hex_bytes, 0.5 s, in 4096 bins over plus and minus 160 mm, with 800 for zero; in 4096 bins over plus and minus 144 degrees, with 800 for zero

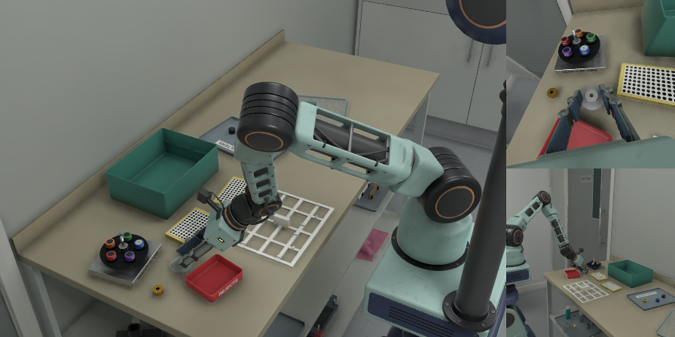R -192 1005 1036, -69 71 10, 13 -1 99, 41. Base. Camera 1035, -1 59 81, 100 3 0

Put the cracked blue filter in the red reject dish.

AD181B5B57F67FD810C9A800800800
